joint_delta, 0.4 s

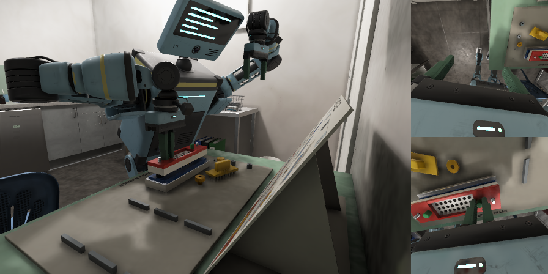R joints 134 65 -96 125 -81 93 -135, 410 -293 95, 0 0 -100, 26 -97 0, 12. L joints 160 41 -87 109 -50 107 -105, 370 177 322, 0 0 -100, 0 -100 0, 110. Torso joints 378. Base. Camera 898 -627 282, -69 69 -23, 70 71 2

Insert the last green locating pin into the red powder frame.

R501500501499501501499510
